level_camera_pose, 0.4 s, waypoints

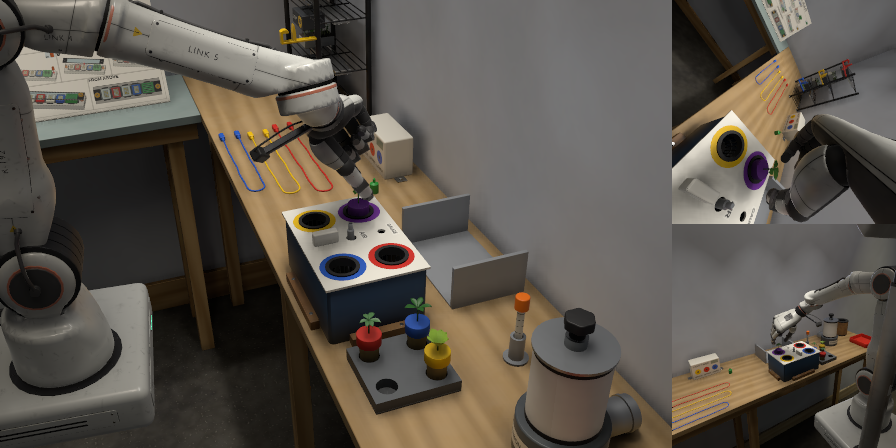R 18 615 1144, 48 87 12, -23 0 97, 31, tips 21 30 177, 22 103 178, 9 62 105, -14 57 94, -31 56 85. Base. Camera 800, -2 52 85, 100 3 0
R504654536548587512477500597031t500500500i500500500m500500500r500500500l500500500 B500500500

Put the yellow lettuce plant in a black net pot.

R517652498548587490520500598031l501499499
